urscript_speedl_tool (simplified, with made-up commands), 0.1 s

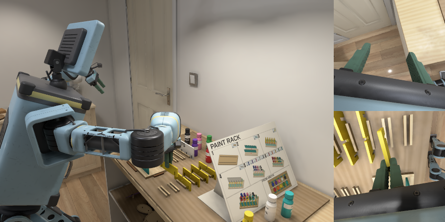R 0 538 903, 0 100 -1, -77 0 -64, 5. L -422 312 1470, 48 82 32, 13 29 -95, 70. Base. Camera 651, 0 30 95, 100 1 0

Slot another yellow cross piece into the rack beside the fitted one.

right: speedl(in_tool([-0.122, -0.025, -0.030, -0.02, -0.03, -0.68]), a=5)
right: rq_move(254)
left: speedl(in_tool([0.000, 0.000, 0.000, 0.00, 0.00, 0.00]), a=5)
left: rq_move(92)
set_base([0.000, 0.000, 0.00])
